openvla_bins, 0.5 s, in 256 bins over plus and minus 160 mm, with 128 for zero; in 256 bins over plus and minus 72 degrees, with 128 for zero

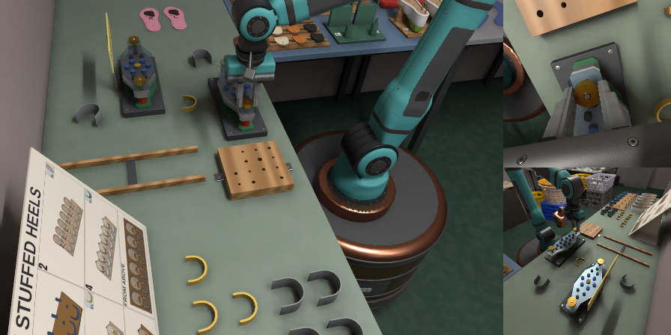R -11 -166 1056, -7 69 72, -98 9 -18, 27. Camera 1512, 7 -69 -72

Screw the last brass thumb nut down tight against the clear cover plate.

128 128 128 121 196 199 33
